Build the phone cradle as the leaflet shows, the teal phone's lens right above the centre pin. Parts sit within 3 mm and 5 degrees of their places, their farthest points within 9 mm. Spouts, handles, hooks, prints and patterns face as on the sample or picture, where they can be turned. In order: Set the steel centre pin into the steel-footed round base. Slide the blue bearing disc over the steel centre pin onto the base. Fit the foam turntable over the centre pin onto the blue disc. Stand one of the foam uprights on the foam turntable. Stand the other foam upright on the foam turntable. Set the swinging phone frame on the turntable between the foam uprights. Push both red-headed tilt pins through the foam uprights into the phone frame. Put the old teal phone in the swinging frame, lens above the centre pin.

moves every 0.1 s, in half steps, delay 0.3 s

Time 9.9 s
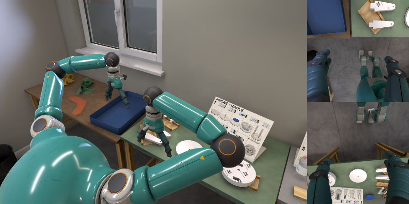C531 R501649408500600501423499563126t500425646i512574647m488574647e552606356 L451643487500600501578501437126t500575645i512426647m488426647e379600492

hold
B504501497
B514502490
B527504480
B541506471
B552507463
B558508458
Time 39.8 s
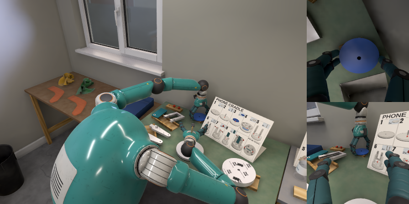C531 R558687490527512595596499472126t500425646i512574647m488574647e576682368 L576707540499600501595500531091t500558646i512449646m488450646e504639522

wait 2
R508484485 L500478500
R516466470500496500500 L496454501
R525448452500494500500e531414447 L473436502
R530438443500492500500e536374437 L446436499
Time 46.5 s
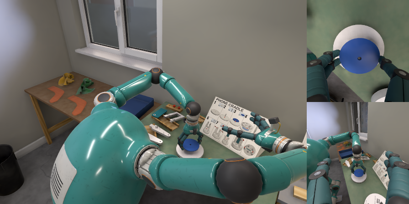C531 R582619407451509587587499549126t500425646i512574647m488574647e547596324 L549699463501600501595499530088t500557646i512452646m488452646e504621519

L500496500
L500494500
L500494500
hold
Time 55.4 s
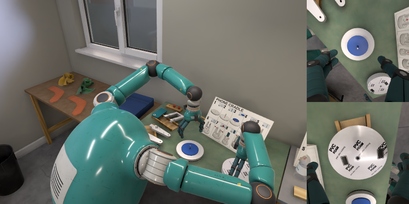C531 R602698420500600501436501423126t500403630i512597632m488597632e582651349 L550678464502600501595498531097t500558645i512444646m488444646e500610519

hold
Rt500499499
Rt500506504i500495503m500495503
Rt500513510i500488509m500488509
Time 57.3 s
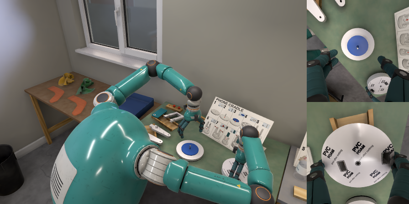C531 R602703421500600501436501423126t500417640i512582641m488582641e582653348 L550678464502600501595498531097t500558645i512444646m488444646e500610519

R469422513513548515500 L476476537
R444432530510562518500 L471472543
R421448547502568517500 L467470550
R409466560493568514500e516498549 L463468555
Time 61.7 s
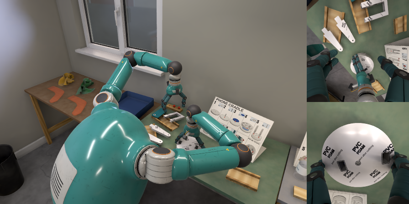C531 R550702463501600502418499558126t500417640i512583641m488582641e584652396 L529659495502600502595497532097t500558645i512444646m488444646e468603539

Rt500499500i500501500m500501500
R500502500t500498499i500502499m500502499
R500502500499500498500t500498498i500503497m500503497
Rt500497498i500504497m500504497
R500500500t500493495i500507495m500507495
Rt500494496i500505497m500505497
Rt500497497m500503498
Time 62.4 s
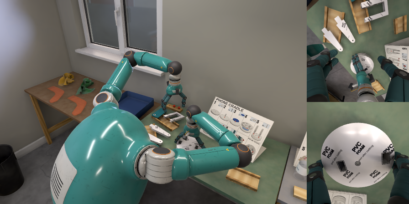C531 R550702463501600502418500558126t500413638i512586639m488586639e584652396 L529659496502600502595497532097t500558645i512444646m488444646e468603539

Rm500501499
hold
hold
hold
hold
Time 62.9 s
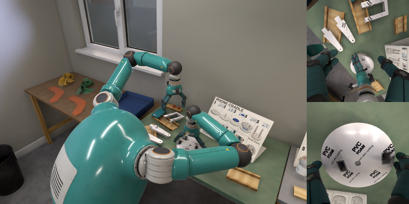C531 R550702463501600502418500558126t500408634i512591636m488591635e584652396 L529659496502600502595497532097t500558645i512444646m488444646e468603539

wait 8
R500498500
R500492500
R500484500
R500476500
R500470500
R500472500
R500478500
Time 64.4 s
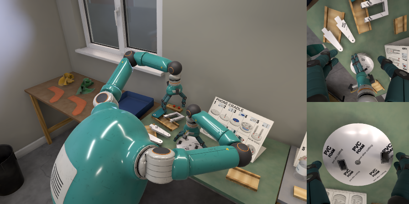C531 R550701463501600502418500558126t500408634i512591636m488591635e584651396 L529659496502600502595497532097t500558645i512444646m488444646e468603539

R501486502
hold
R500500500
hold
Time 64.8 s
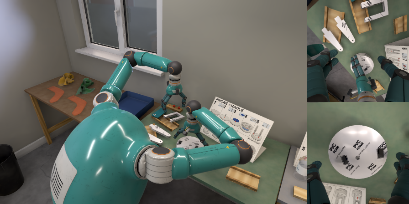C531 R550695463501600502418500558126t500408634i512591636m488591635e584648397 L529659496502600502595497532097t500558645i512444646m488444646e468603539

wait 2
R500494500t500506505i500490507m500491506 L495500504
R498488501t500510508i500486509m500487509 L491502511
R497486505500496500500t500510507i500486508m500488508 L489502515
R492486509501490502500t500512508i500487506m500488507 L487504516
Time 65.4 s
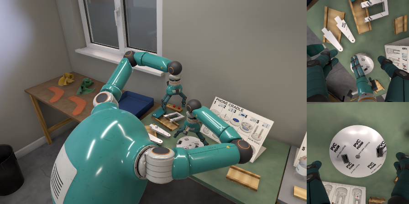C531 R550694463501600502418500558126t500408634i512591636m488591636e584648397 L529659496502600502595497532097t500558645i512444646m488444646e468603539

R489486512501486502500t500512505i500488503m500488504 L485504516
R488486513501486502500t500510503i500491502m500488502 L483504520
R486488517501484502500t500508501i500487501m500488501 L481504524
R484488519501480502500i500488500m500488500 L481504524
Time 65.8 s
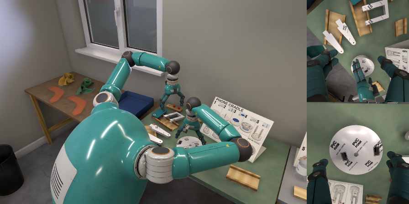C531 R549691464500600502416499554126t500421643i512574645m488576645e584647398 L526659499502600502595498532097t500558645i512444646m488444646e465604541

R481488521503476503500t500504500i500488500m500488500 L480504525
R481488521503474503500t500510500i500489500m500489500 L477504528
R480488525503474503500t500511500i500488500m500488500 L475506529
R478488527503472503500t500510500i500488500m500488500 L474506531
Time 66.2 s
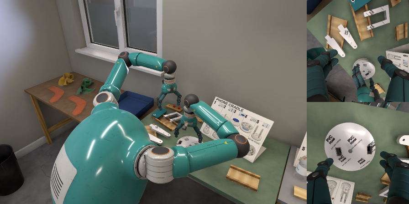C531 R545688468499600503409498541112t500431646i512559647m488560647e582646402 L522660504502600502595498532097t500558645i512444646m488444646e459605543

R475490527503470503500t500509500i500488500m500488500 L472506532
R475492527503470503500t500509500i500490500m500489500 L472506532
R475494527503470503500t500509500i500495500m500495500 L472506532
R477494528503468503500t500510500i500496500m500496500 L473506533
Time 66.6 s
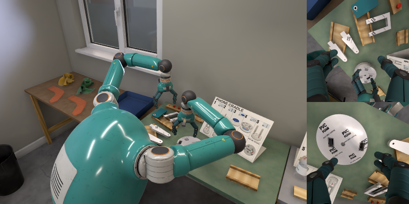C531 R541686473496600504403495522086t500443646i512545647m488546647e580645407 L516661510502600502595497533097t500558645i512444646m488444646e452607546

R477494528503468503500t500510500 L475506532
R477496528503470503500t500505500i500499500m500499500 L474506531
R477498528503470503500t500507499i500492499m500492499 L474506531
R475500527501470504500t500503500i500499500m500499500 L474506531503498500500e462500499
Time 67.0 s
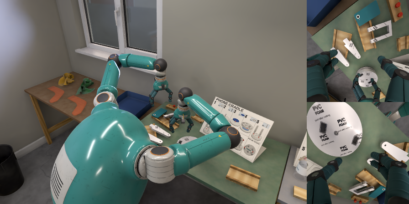C531 R536684479493600505400493498067t500454646i512538647m488538647e578644414 L510663517502600502595498532097t500558645i512444646m488444646e443610547

R475502527501470504500t500509499i500494499m500494499 L475504529
R477504525503470503500t500501500i500503500m500503500 L478504527500500500500
R475504527503470503500 L480506525
R477504528504470505500 L483504523
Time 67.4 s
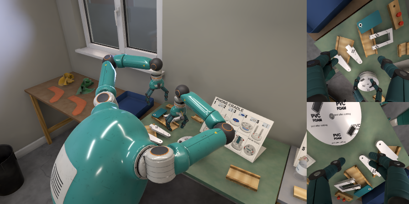C531 R530684485489599504403490476056t500461645i512534646m488534646e574644420 L505664524502600503594497533097t500558645i512444646m488444646e435611548

R477506528504470505500t500499500 L484504519
R477508528503470503500 L486504517
R475510527503470503500 L486502515
R477510525503472503500 L488502513
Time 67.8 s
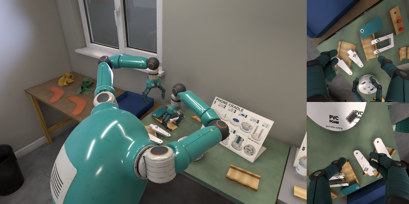C531 R525685491485599503412488455057t500462645i512536646m488536646e570645425 L500665529502600503594498533097t500558645i512444646m488444646e428612548

R480512523504474502500
R481512521504476502500
R484510519501478502500
R486510517501480502500
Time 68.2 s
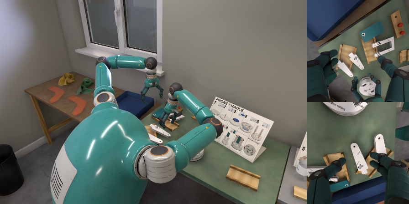C531 R520687496483598501424487436057t500462645i512536646m488537646e565646431 L497665532502600503594498533097t500558645i512444646m488444646e424614547

R485510516501482502500
R486510515501484502500
R489508512501486502500
R492506509501490502500
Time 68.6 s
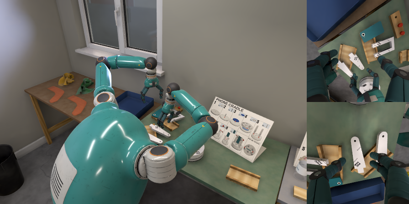C531 R516689500481598500436488425057t500462645i512536646m488537646e561647435 L497665532501600503594498533097t500558645i512444646m488444646e424614547

R495504507501494502500
hold
hold
hold
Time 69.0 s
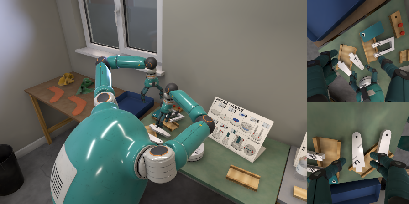C531 R514691503480598499443487419057t500462645i512536646m488537646e558647437 L498665532501600503594498533097t500558645i512444646m488444646e424614547

R496520498
R493540498
R490552498
R489552499
R490546498
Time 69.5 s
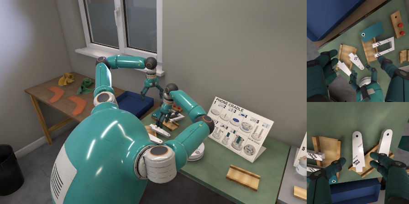C531 R514693503480598499443488419057t500462645i512536646m488537646e557648438 L498665532502600503594498533097t500558645i512444646m488444646e424614547

R493534498
R497518500
R498506501
hold
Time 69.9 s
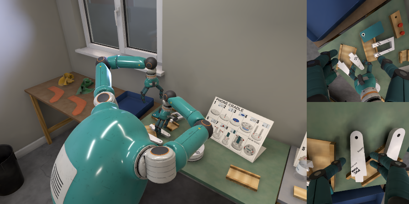C531 R512703503480598499443487419057t500462645i512536646m488537646e557654437 L498665532501600503594498533097t500558645i512444646m488444646e424614547

hold
Rt500508500i500492500m500492500
Rt500512500i500488500m500488500
R500502500t500512500i500488500
Rt500512500i500488500m500489500
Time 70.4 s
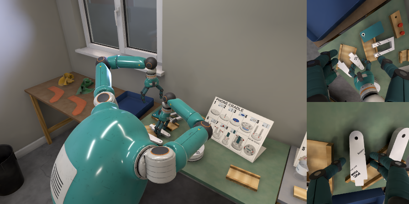C531 R511706502480598499443487419057t500462645i512536646m488537646e556655437 L498665532501600503594498533097t500558645i512444646m488444646e424614547

Rt500505500i500494500m500489500
Rt500503499i500498499m500499500
R500502500t500512496i500491497m500493498
Rt500522491i500485495m500487495
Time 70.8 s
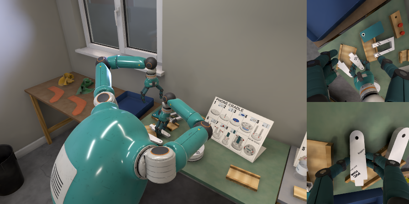C531 R511706502480598499443487419034t500475646i512524647m488527647e556655437 L498665532501600503594498533097t500558645i512444646m488444646e424614547

Rt500524490i500483494m500484494
Rt500524491i500481494m500482495
Rt500523491m500482495
hold
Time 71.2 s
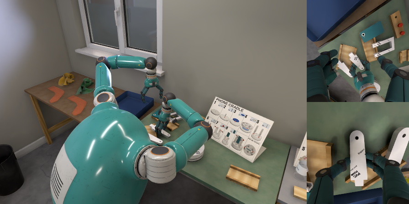C531 R511706502480598499443487419032t500476645i512524646m488526646e556656437 L498665532501600503594498533097t500558645i512444646m488444646e424614547

hold
R500474500
R503448497498504501500
R512422492488512505500
R519406486478522511500
R530398477468532517500e507436502
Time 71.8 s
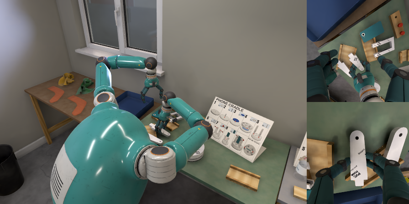C531 R511702502480598499443487419031t500476645i512524646m488526646e556655437 L498665532501600503594498533097t500558645i512444646m488444646e424614547

R541396468456542522500e510418497
R547396465450548527500e512414487
R550402463447552530500e513432484
R550412460445554529500e516456478
